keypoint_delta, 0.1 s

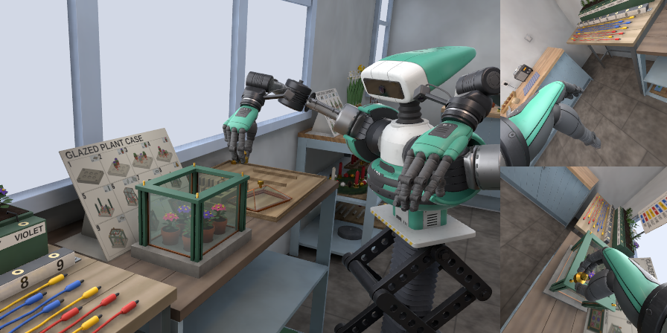R -5 303 1206, 0 100 1, -49 1 -87, 17, tips 15 30 124, 24 62 125, 7 61 125, -10 43 56, -22 41 51. L 314 248 764, 0 100 -1, 81 0 58, 96, tips 15 12 123, 21 -106 124, 4 -106 125, -13 -107 122, -28 -104 102. Base. Camera 550, 1 26 96, 100 -5 0

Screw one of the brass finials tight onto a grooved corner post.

R500505500493501487507501513t502516495i498489496m499493497r500500500l500500500 B500500500
